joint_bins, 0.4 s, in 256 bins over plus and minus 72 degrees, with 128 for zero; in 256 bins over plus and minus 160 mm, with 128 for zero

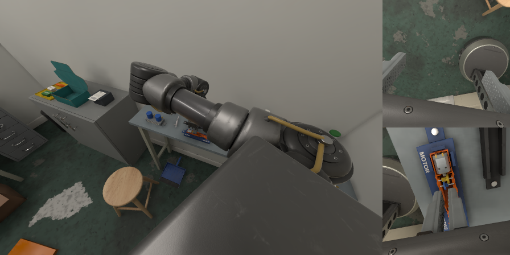R joints 94 -17 117 109 64 -4 -27, 457 -386 902, 0 0 -100, 45 -89 0, 8. L joints -8 126 8 115 -71 31 125, 373 522 1172, 0 0 -100, 0 -100 0, 110. Torso joints 790. Base. Head -41 49. Camera 109 -51 1483, 50 -43 -75, -65 -76 0

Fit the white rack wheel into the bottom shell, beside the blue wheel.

139 133 121 131 133 140 119 21 127 128 128 128 128 127 129 255 130 128 128 128 128 128
